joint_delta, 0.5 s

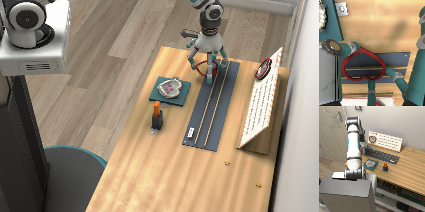R joints -11 55 82 0 42 -3, 666 117 54, 1 0 -100, 97 25 1, 78, tips 0 -53 146, 111 -36 129, 22 32 148, -29 39 147, -113 -36 129. Torso joints 744. Base. Camera 409 -1326 1273, 4 71 -70, 100 -6 -1

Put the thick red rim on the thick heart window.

R534364752505385447485t500508499i500500500m497496499r503494499l500500500
